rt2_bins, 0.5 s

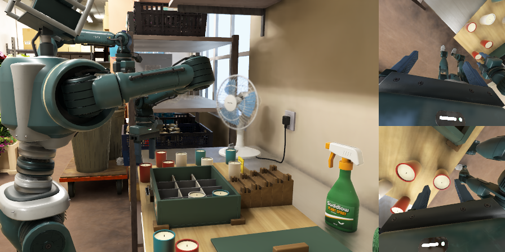R 338 -26 102, 0 0 -100, -95 -30 0, 60. L 395 238 333, 0 0 -100, 0 -100 0, 110. Base. Camera -235 -1016 407, 61 78 -16, 79 -62 1

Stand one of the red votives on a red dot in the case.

0 128 128 119 128 128 128 115 128 128 128 128 128 128 0 128 128 128
